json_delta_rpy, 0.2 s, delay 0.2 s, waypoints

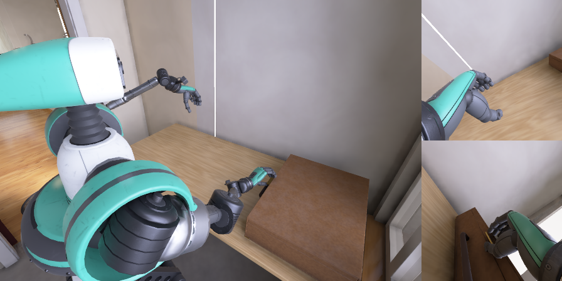R 684 -28 111, 75 -37 -55, 65 26 72, 24, tips 15 27 124, 21 65 125, 4 67 125, -12 66 121, -27 68 109. L 523 369 417, 22 -13 -97, -95 -27 -18, 61, tips 15 -9 124, 21 -85 125, 4 -85 125, -13 -85 122, -28 -88 109. Base. Camera -19 -452 785, 54 68 -50, 78 -63 -1

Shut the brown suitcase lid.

{"right": {"position": {"x": 2.3, "y": -4.8, "z": -8.2}, "rotation": {"roll": 0.2, "pitch": 0.7, "yaw": -0.3}, "grip": 0.15, "thumb": {"thumb_x": -4.7, "thumb_y": 5.6, "thumb_z": -0.9}, "index": {"index_x": 0.0, "index_y": -0.8, "index_z": 0.0}, "middle": {"middle_x": 0.9, "middle_y": -7.3, "middle_z": -1.7}, "ring": {"ring_x": 0.0, "ring_y": -0.4, "ring_z": 0.0}, "little": {"little_x": -0.1, "little_y": 0.2, "little_z": 0.0}}, "left": {"position": {"x": 0.8, "y": -0.3, "z": 0.1}, "rotation": {"roll": 0.2, "pitch": 0.1, "yaw": 0.0}, "thumb": {"thumb_x": 0.0, "thumb_y": 0.2, "thumb_z": 0.0}, "index": {"index_x": 0.0, "index_y": -0.3, "index_z": 0.0}, "middle": {"middle_x": 0.0, "middle_y": -0.2, "middle_z": 0.0}, "ring": {"ring_x": 0.1, "ring_y": 0.6, "ring_z": 0.0}, "little": {"little_x": 0.0, "little_y": 0.4, "little_z": 0.0}}, "base": {"forward": 0.5, "left": 0.0, "turn_left": 0.0}}
